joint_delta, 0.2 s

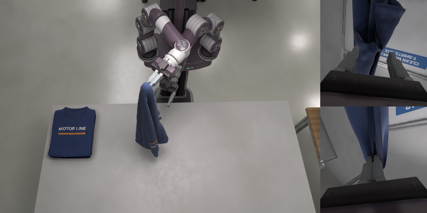R joints -29 0 19 70 96 -70 -95, 540 -165 777, 75 -65 -10, 65 76 -3, 5. L joints -50 7 39 117 29 -63 -8, 433 -107 412, 89 -40 -20, 41 91 0, 69. Torso joints 838. Base. Camera 1091 -118 1732, -43 0 -90, 1 100 -1

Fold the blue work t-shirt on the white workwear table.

R500501500500499499501499 L518499497495466507502498
